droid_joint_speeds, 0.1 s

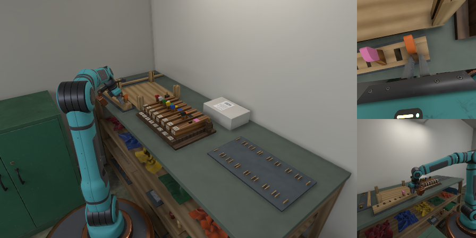R joints -64 0 106 -20 64 -115, 390 531 920, 35 4 -93, 11 -99 0, 14. Base. Camera -12 -847 1610, 45 73 -51, 85 -53 -1

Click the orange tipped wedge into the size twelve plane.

[-0.05, -0.03, 0.05, -0.17, -0.07, 0.14, 1.00, 0.000, 0.000, 0.00]
